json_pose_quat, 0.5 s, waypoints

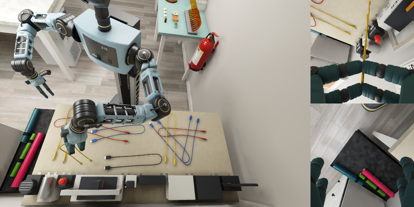R 362 -340 101, 0 0 -100, 43 90 0, 112, tips 19 -66 131, 19 66 131, -19 66 131, -19 -66 131. L 567 165 364, 42 -29 -86, 57 82 0, 0, tips 19 5 108, 19 -6 108, -19 -6 108, -19 6 108. Base. Camera 561 454 984, -46 -10 -88, -43 89 13
{"right": {"position": [0.362, -0.340, 0.101], "rotation": [0.002, 0.220, 0.975, 0.000], "gripper": 0.112, "thumb": [0.019, -0.066, 0.131], "index": [0.019, 0.066, 0.131], "middle": [-0.019, 0.066, 0.131], "ring": [-0.019, -0.066, 0.131]}, "left": {"position": [0.567, 0.165, 0.364], "rotation": [0.252, 0.288, 0.920, -0.081], "gripper": 0.000, "thumb": [0.019, 0.005, 0.108], "index": [0.019, -0.006, 0.108], "middle": [-0.019, -0.006, 0.108], "ring": [-0.019, 0.006, 0.108]}, "base": [0.000, 0.000, 0.000]}

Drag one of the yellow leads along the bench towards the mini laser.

{"right": {"rotation": [0.002, 0.220, 0.976, 0.000]}, "left": {"position": [0.539, 0.088, 0.240], "rotation": [0.069, 0.299, 0.950, -0.053], "thumb": [0.019, -0.003, 0.103], "index": [0.019, 0.006, 0.099], "middle": [-0.019, 0.005, 0.100], "ring": [-0.019, -0.005, 0.100]}}
